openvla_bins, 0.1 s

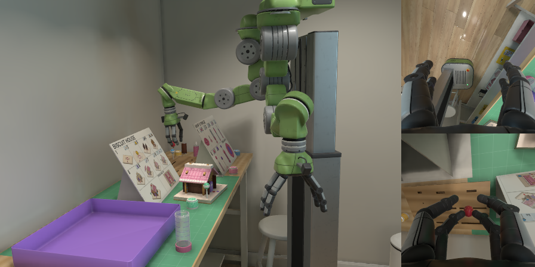R -127 39 1747, 16 95 26, -31 30 -90, 34, tips 18 -25 147, 18 25 146, -18 15 150, -18 -14 149. L 240 190 889, 3 99 16, -100 5 -8, 126, tips 18 74 147, 18 -74 147, -18 -74 147, -18 74 147. Base. Camera 496, -3 -99 -16

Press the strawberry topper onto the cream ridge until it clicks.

128 130 110 132 128 128 69 128 128 128 128 128 128 128 128 128 128 128 128 128 128 128 128 128 128 255 128 128 128 128 128 128 128 128 128 128 128 128 128 128 128
